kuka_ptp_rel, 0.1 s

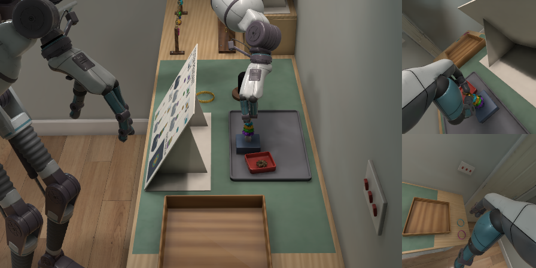R joints 103 58 -46 108 -113 97 -141, 729 -328 420, 0 0 -100, 100 0 0, 119, tips 21 -14 152, 30 130 154, 6 130 155. L joints 121 52 -109 85 124 -49 -53, 790 262 116, 1 1 -100, -33 94 1, 1, tips 25 -41 134, 27 -72 135, 9 -55 80. Torso joints 450. Base. Camera 1519 -1172 1150, -44 70 -56, 85 52 -2

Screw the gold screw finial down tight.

R: PTP_REL {A1 0.11, A2 -0.05, A3 0.02, A4 -0.05, A5 0.01, A6 0.07, A7 -0.02}
L: PTP_REL {A1 -0.83, A2 -2.69, A3 1.12, A4 -4.43, A5 2.55, A6 -7.76, A7 -10.96}
L: GRIP(0.0)
